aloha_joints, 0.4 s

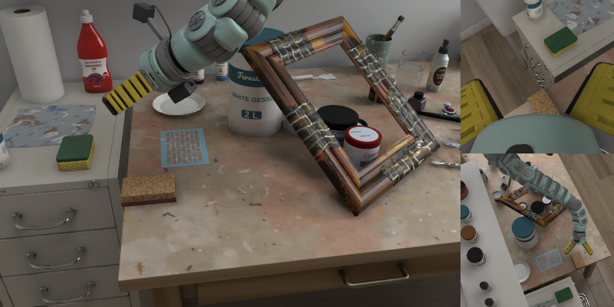R joints -76 22 -8 -5 -78 -19 -57, 433 469 211, 77 27 -58, 33 -94 0, 87. Torso joints 786. Camera -86 889 515, 49 -67 -55, -80 -59 0
[-1.332, 0.388, -0.134, -0.089, -1.355, -0.338, -1.002, 1.00, 0.786]

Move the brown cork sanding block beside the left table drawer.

[-1.335, 0.383, -0.132, -0.082, -1.353, -0.339, -1.014, 1.00, 0.749]
